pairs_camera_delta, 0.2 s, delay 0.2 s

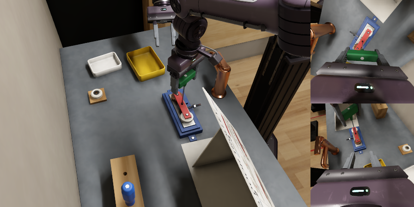R 35 -211 947, 8 100 4, -100 8 -4, 45. L 89 -65 840, 1 63 78, -71 56 -44, 76. Base. Camera 774, -2 -63 -78

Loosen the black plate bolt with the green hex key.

R: position x=+0 y=+0 z=+0 rotation rx=+0.1 ry=+0.0 rz=+0.0 | L: position x=+2 y=+0 z=-1 rotation rx=+0.7 ry=+32.3 rz=+39.7 grip=-10 | base forward=+0 left=+0 turn_left=+0.0
